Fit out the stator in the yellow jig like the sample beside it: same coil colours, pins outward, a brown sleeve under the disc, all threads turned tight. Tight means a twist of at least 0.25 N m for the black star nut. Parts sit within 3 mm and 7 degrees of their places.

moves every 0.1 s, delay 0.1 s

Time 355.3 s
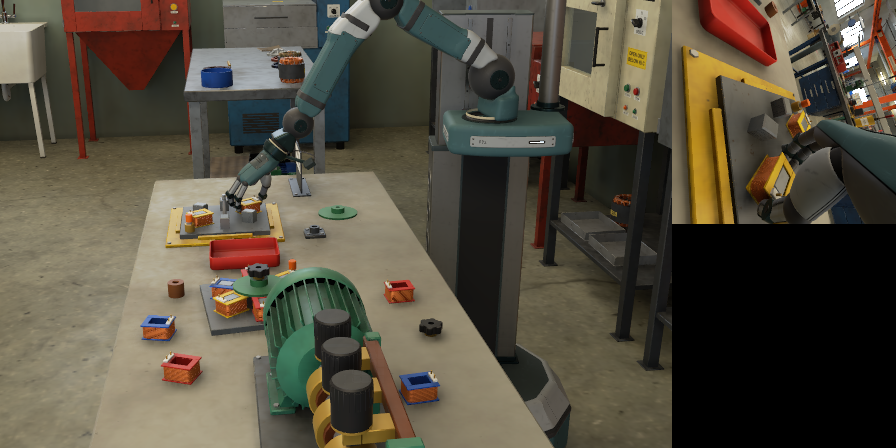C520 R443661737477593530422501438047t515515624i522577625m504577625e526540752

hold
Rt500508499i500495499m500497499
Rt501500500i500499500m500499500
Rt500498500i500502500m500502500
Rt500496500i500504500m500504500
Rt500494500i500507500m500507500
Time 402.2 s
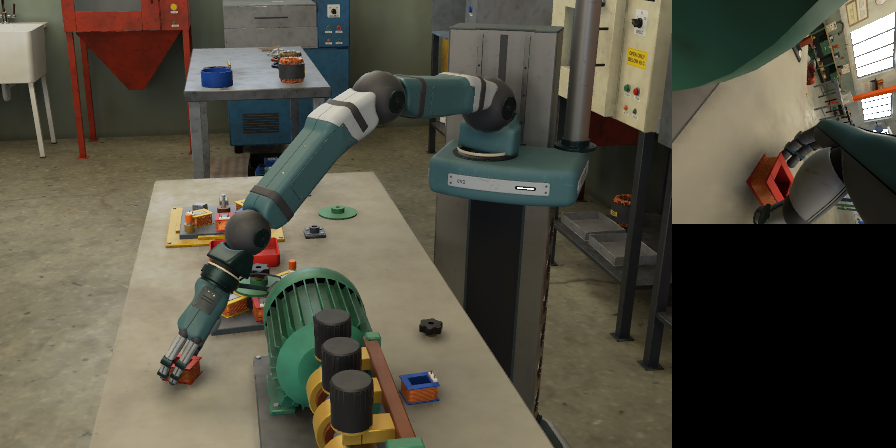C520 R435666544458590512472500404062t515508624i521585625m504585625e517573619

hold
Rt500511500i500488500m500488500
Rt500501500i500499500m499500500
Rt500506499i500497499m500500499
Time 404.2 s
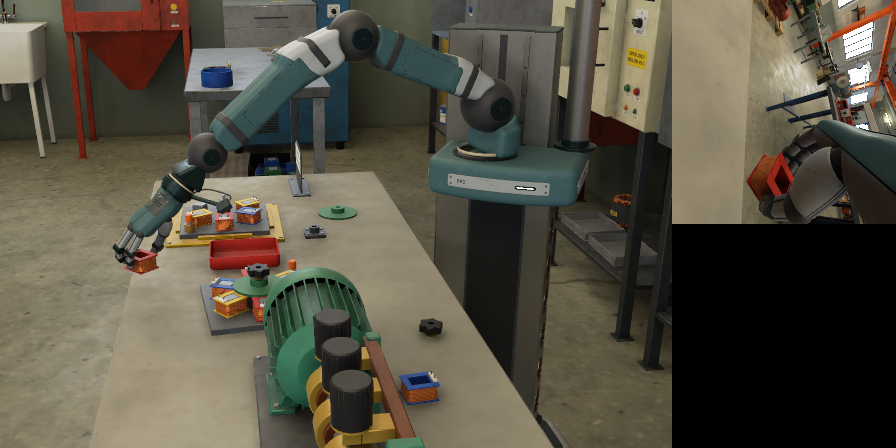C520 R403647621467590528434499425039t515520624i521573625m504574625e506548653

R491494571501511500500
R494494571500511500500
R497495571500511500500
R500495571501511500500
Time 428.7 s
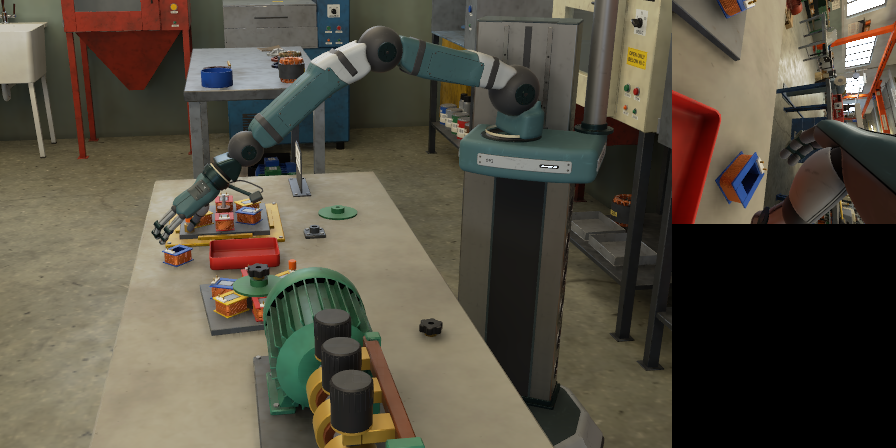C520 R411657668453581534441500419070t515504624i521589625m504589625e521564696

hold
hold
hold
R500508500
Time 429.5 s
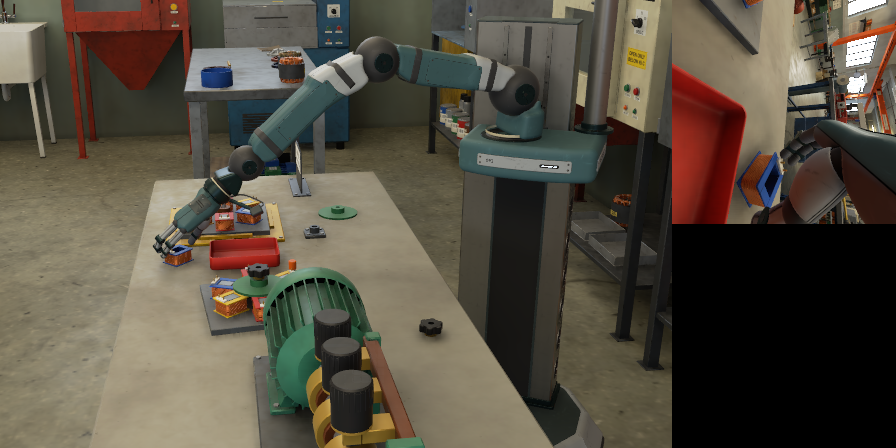C520 R411665668453581534441500419070t515504624i521589625m504589625e519569695

hold
hold
hold
Rt500513500i500487500m500488500
hold
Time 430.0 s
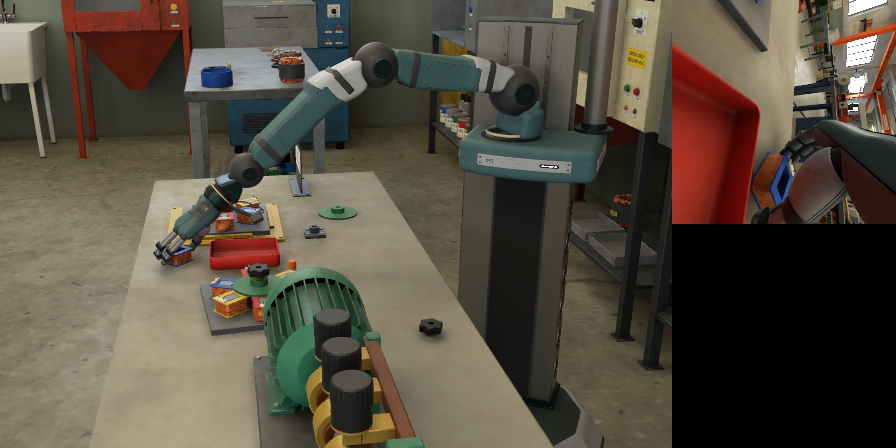C520 R411666668453581534441500419069t515504624i521588625m504589626e519570695

Rt500512500i500488500m500488500
Rt500510500i501500500
Rt500501500i500499500m500499500
Rt500507499i500494499m500498499
Rt501513498i499489499m500495498
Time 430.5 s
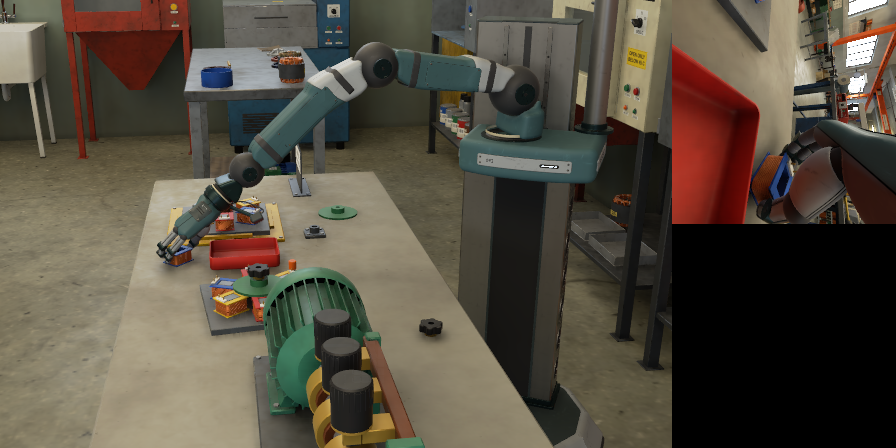C520 R411666668453581534441500419049t515514625i521579625m504578626e519570695

Rt501515497
R500499500498503497500t501517497i500488498m500493498
R499499500494508492500
R497499501489514488500m500493499
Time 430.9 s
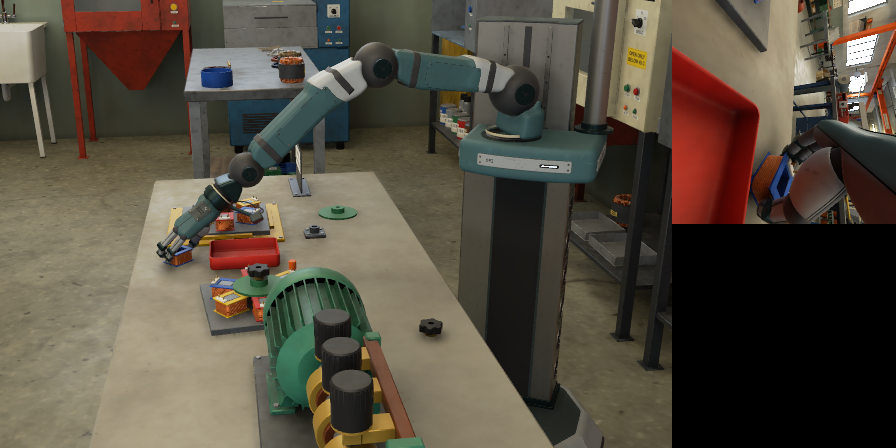C520 R411666668457584534439500421047t515515624i521577625m504577625e519571695

R496498502485520485500
R496499502483524485500
R497499502482526487500
R498500502481527489500
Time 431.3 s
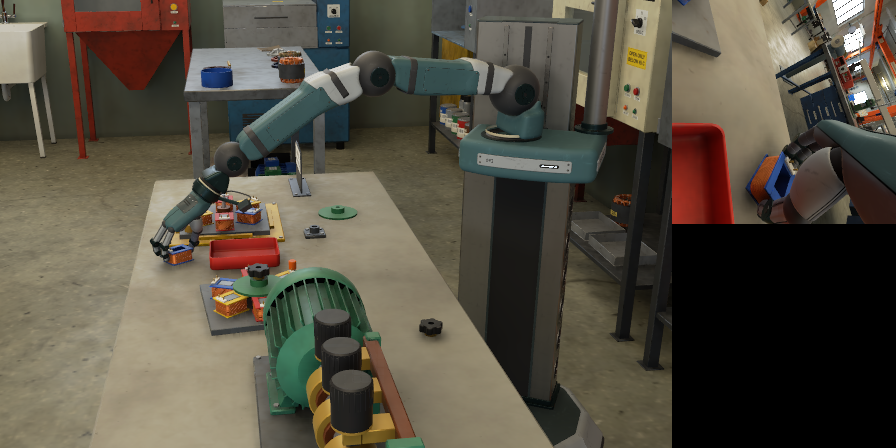C520 R411666668484596522418500443047t515515624i521576625m504577625e517577697

R498500503481528491500
R498501504480528494500
R499501504480528496500
R501501503480527498500
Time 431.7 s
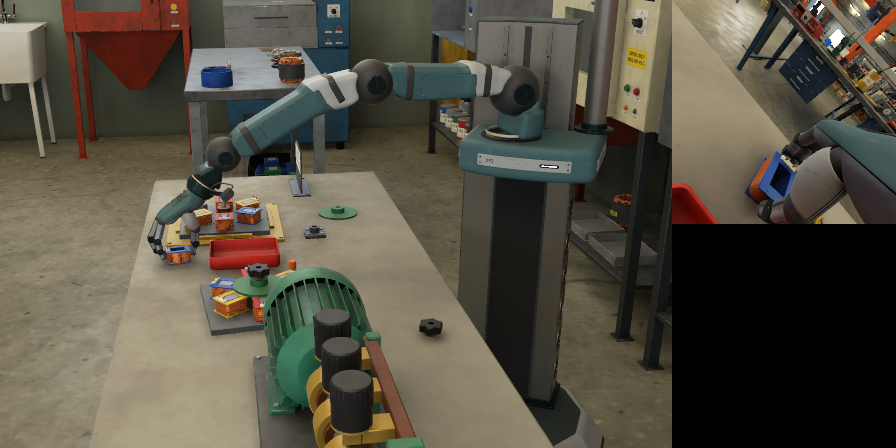C520 R410666669500600496402499482047t515515624i522576625m504577625e517578699

R501500503481525500500
R501501503483520501500
R501501502487516501500
R501493501491510501500
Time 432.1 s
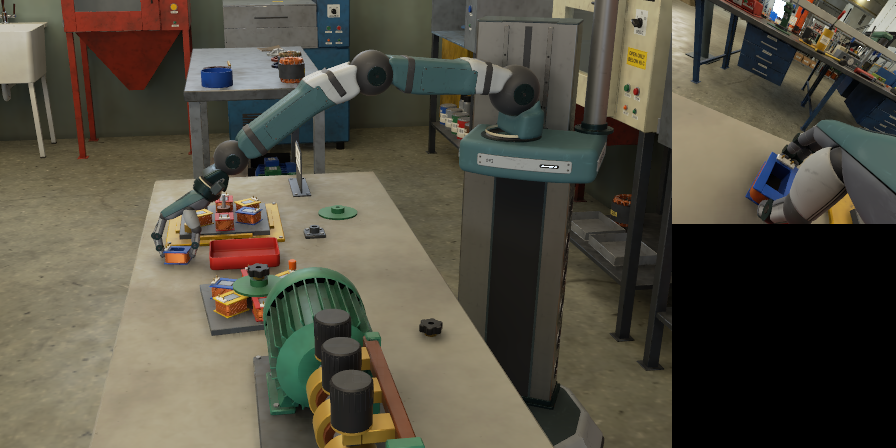C520 R411666669495595470401500516047t515515624i522576625m504577625e517574700

R501478500
R500466500
R500461500t503517497i499489498
R499461506
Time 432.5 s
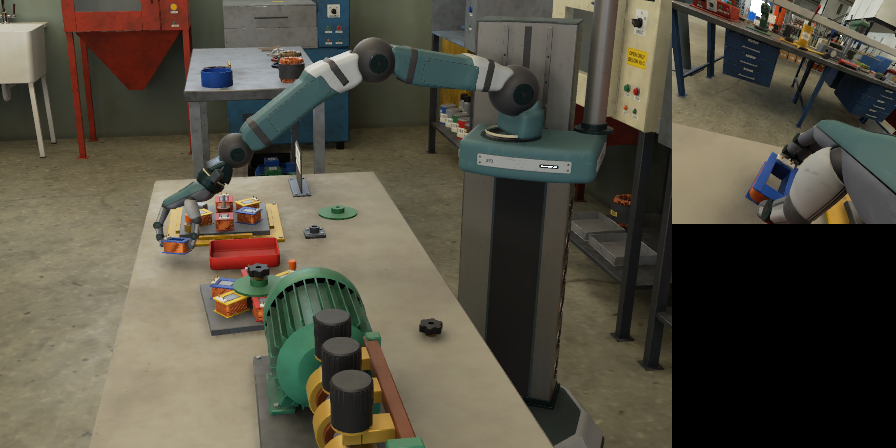C520 R411657669492594466402500522047t515515624i521576625m504577626e519564701

R498462516501501500500
R497471533502503499500
R497485551503504499500
R497496565504505499500
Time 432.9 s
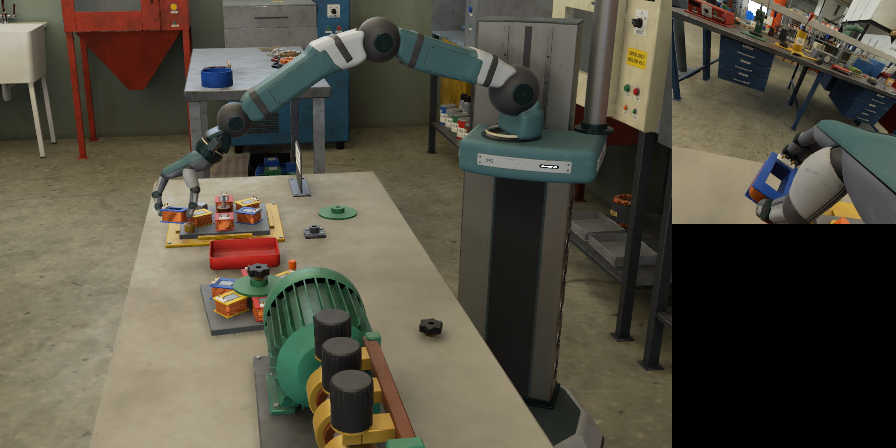C520 R410643679492594468403500525047t516515624i521576625m504577626e521556707

R499499569505505499500
R502499570505505499500
R505499569505505498500t500517498
R508501567504505498500
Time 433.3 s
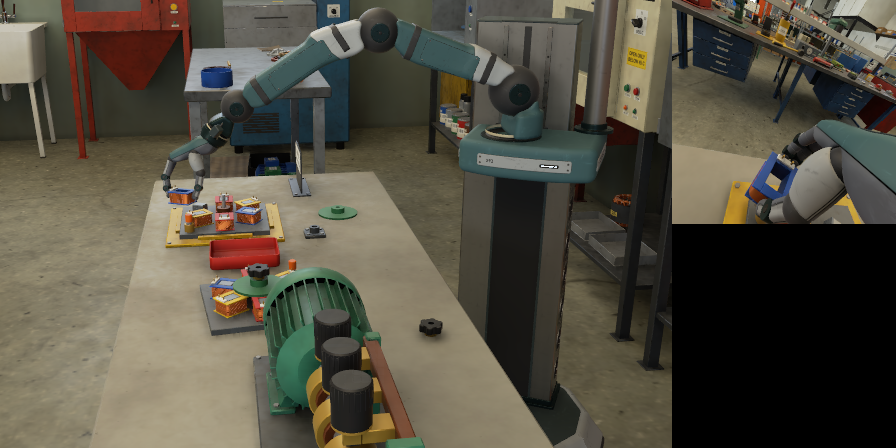C520 R410643709491596475405499532047t516515624i521576625m504577626e522553719

R509505563504504498500
R508513549503503499500
R505522528502502499500
R502521511
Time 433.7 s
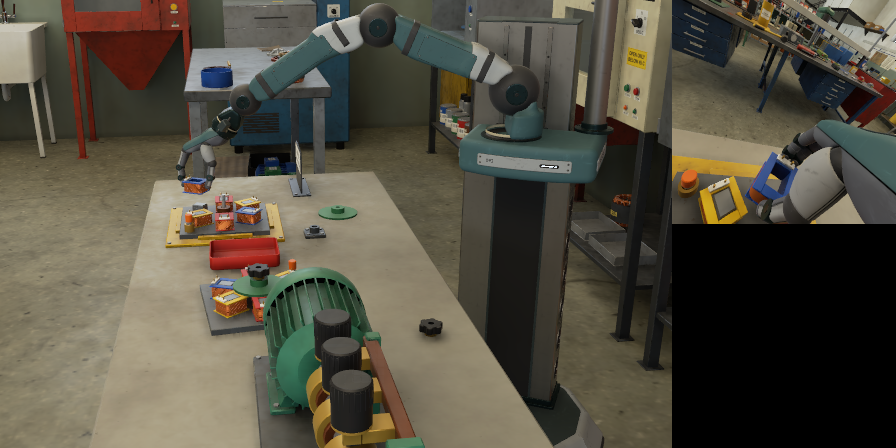C520 R413647732492598480407500537047t515514624i521576625m504577626e521554727

R501511503
hold
R501499501
hold
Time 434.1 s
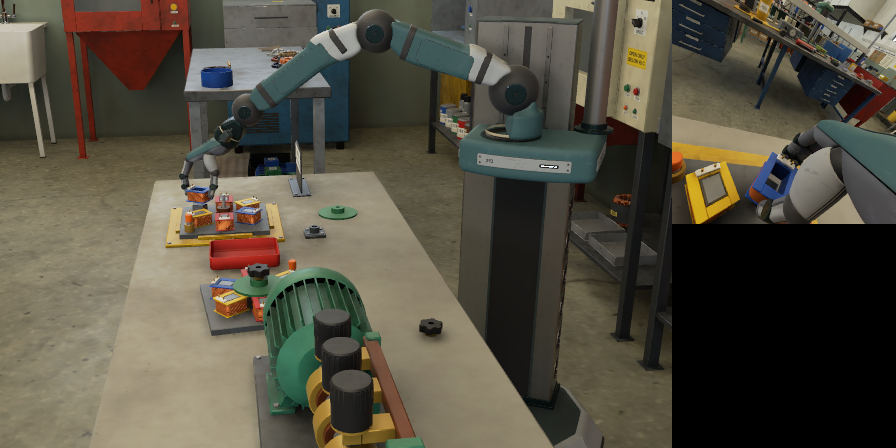C520 R413652733492598481407500538047t515514624i521576625m504577626e521556727

R500502500
R499507501499501499500
R499513501499501498500
R500516501
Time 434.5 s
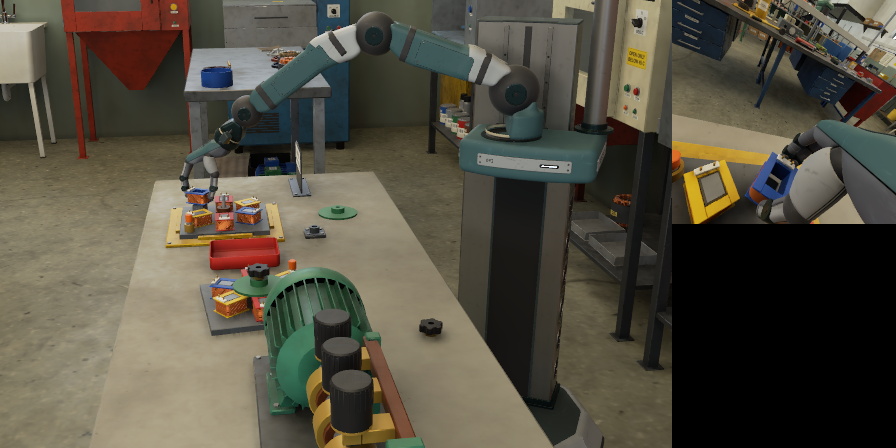C520 R413655734494598480408502538047t515514624i521576625m504577626e520559728

R500515500
R501515500
R501511500
hold
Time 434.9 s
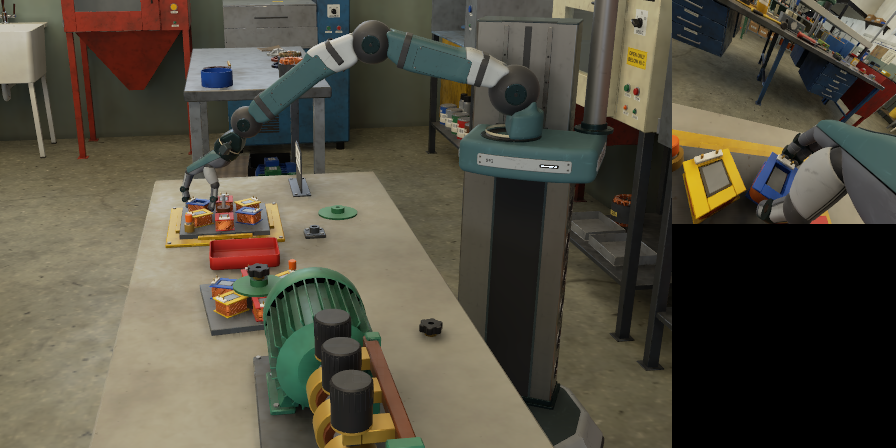C520 R413661734494598480408502538047t515515624i521576625m504577626e518563728

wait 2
Rt501513498i500492499m501495499
R500499499t500504500i500497500m500498500
Rt500499500i500501500m500501500
Rt500497500i500503500m500503500
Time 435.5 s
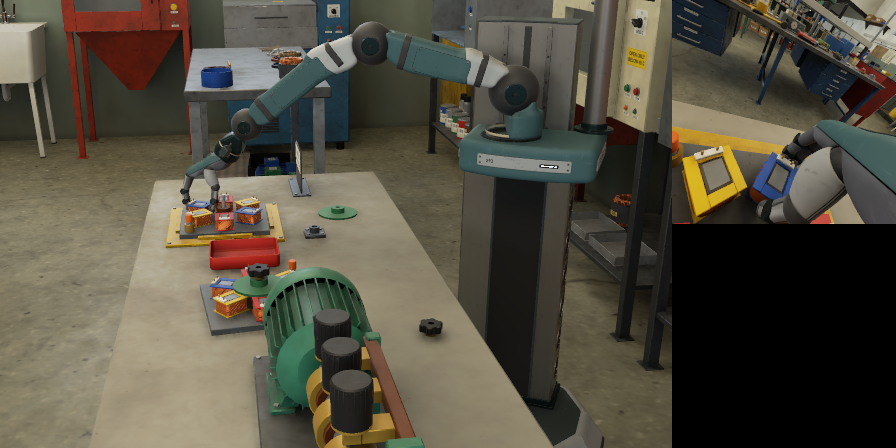C520 R413661734494598480408502538049t515514625i521577625m504577626e518563728

Rt500495500i500505500m500505500
Rt500494500i500507500m500507500
R500500500t500497500i500505500
hold
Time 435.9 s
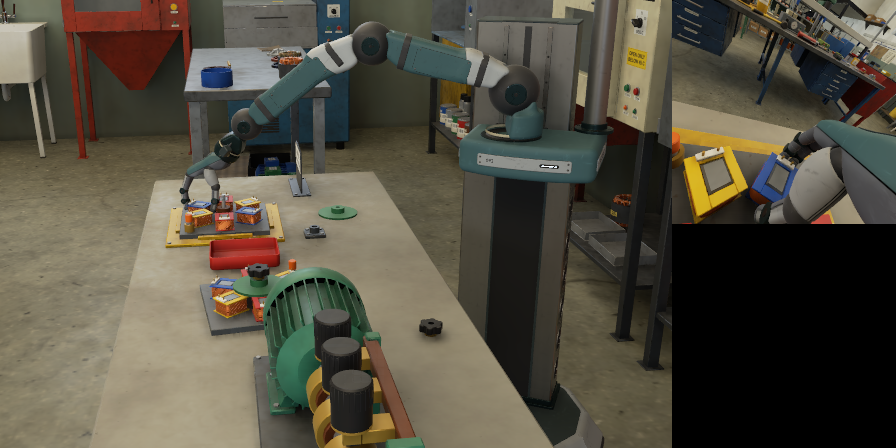C520 R413661734494598480408502538060t515508625i521583625m504584626e518563728

hold
Rm500500499
R500497500
R500486500
R502475501t500501500
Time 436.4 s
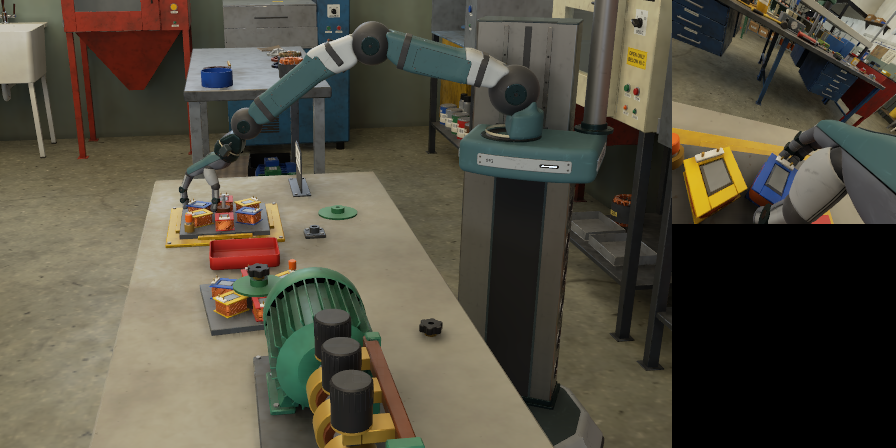C520 R413659734494598480408502538062t515508625i521585625m504585625e519561728

R511469503501500500500
R522470507502499500500
R538480512503499499500
R552491516503499498500
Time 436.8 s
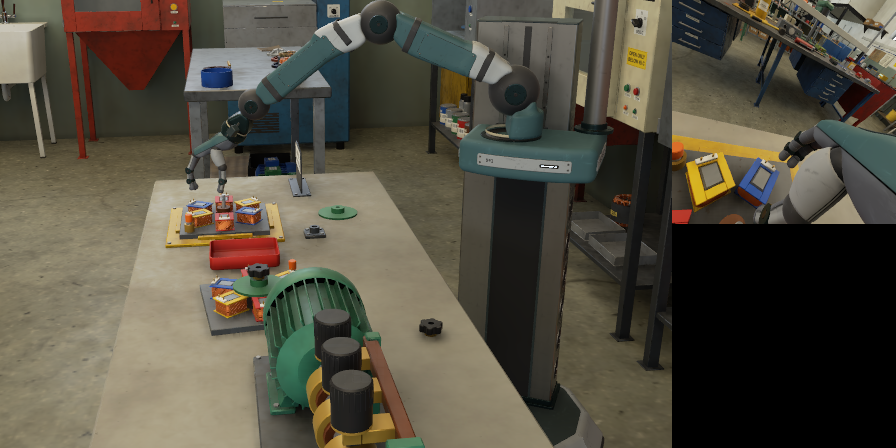C520 R422648737494598482407501538061t515509625i521585625m504585625e526546729

R560497516504499498500
R563500515504498499500
R564502513505498498500
R564504512504498498500
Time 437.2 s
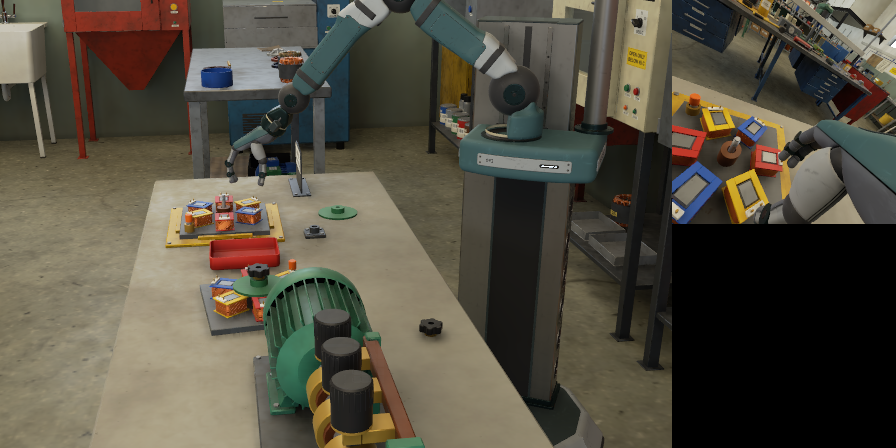C520 R449647743495599488407500536061t515509625i521585625m504585625e538530731

R564507510504498498500
R564509508504498498500
R564511507504498497500
R562512505504498497500
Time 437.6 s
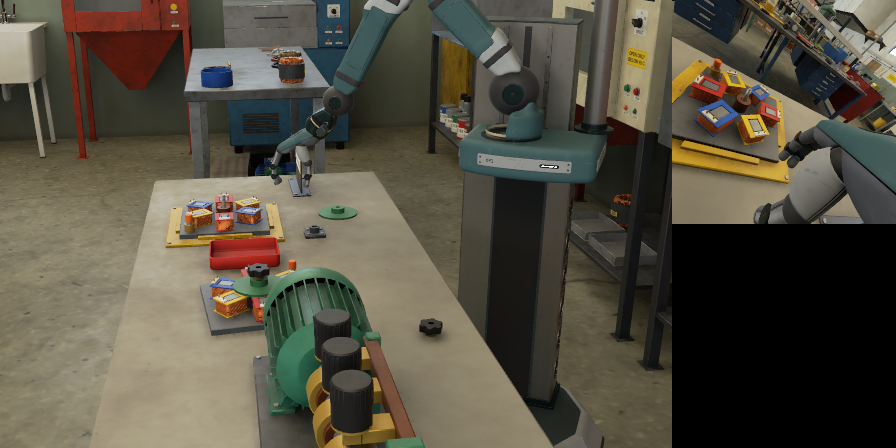C520 R476650747497600495406499533061t515509625i521585625m504585625e548522732

R557516503504498498500
R549519501503499498500
R533523501502499498500
R516523501
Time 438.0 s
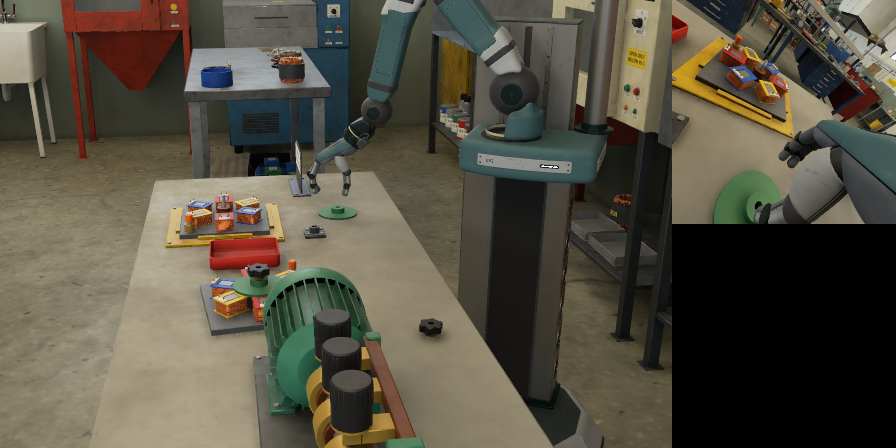C520 R497658748499600500405500531061t515509625i521585625m504585625e549521735

R506516501
R502506500500500500500
hold
hold
